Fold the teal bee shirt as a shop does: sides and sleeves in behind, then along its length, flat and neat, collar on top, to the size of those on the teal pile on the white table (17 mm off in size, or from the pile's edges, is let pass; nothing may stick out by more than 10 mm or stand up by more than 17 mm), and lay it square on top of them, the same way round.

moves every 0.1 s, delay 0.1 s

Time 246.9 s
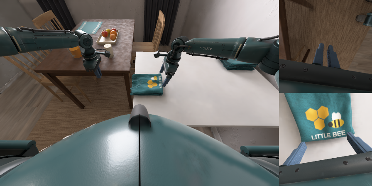C554 R534610358481598500501500600108e595537305 L438605359500600500495500400011e397527300 E500554

R499511499500500501500
R499511500
R500511500
R499512500e496503502
R498511500
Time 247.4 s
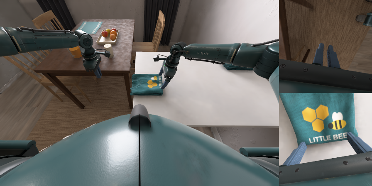C554 R533616357480598500501500600108e594540305 L438605359500600500495500400011e397527300 E500554

R496509500
R494507499
R493504500
R494504500
R496505500
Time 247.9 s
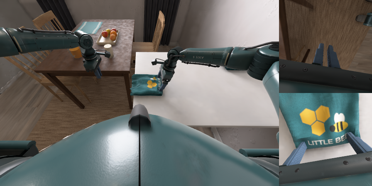C554 R531620358480598500501500600108e591542307 L438605359500600500495500400011e397527300 E500554

R498505499
hold
R500502500
hold
hold
L505500500500500500507
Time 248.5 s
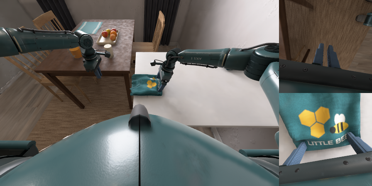C554 R530622358480598500501500600108e591542307 L438605359500600500495500400011e397527300 E500554

L511500500500500500521
L518500500
L524500500500500500529
L527501500
L529501500500500500528
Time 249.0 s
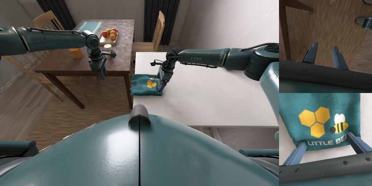C554 R530622358480598500501500600108e591542307 L447605358500600500494500400042e400527303 E500554

L529501500
L529501500500500500527
L529501500
L528501500500500500525e519500508
L528501500e521498508
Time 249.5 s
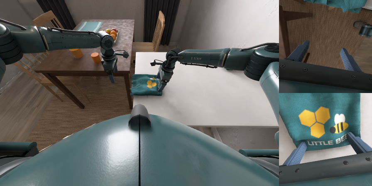C554 R530621358480598500501500600108e591542307 L465606358500600500495500400091e412528309 E500554

L528501500500500500518
L529502500
L529503500
L531505500500499499500
L533506500501498499500
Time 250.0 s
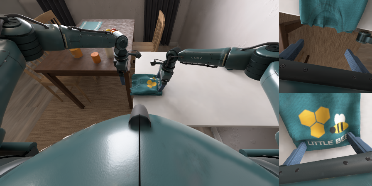C554 R530621358480598500501500600108e591542307 L479606358499600499495499400109e422529313 E500554

L532509500501498500500e529505506
L530511501500498500500e528507504
L523513500500498500500e523509503
L516516500500498500500
L508518501
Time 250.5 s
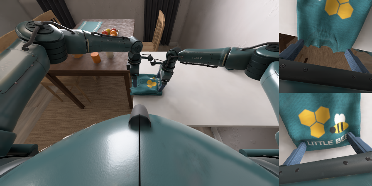C554 R530621358480598500501500600108e591542307 L494612358500600500499500400109e436533315 E500554

L503521500
L501519500
L500515500
L500508500
hold
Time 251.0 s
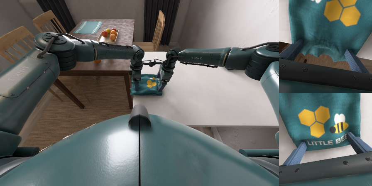C554 R530621358480598500501500600108e591542307 L496621358500600500499500400109e440539315 E500554

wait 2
L499501500
L498501500
L497500500
L496500500
L495500500
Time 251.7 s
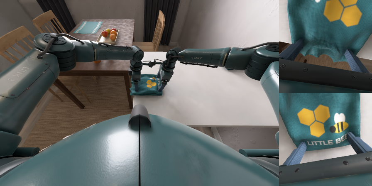C554 R530621358480598500501500600108e591542307 L495622358500600500499500400109e439540315 E500554

L495501500
L495501500
L495501499
L496500500
L497500500
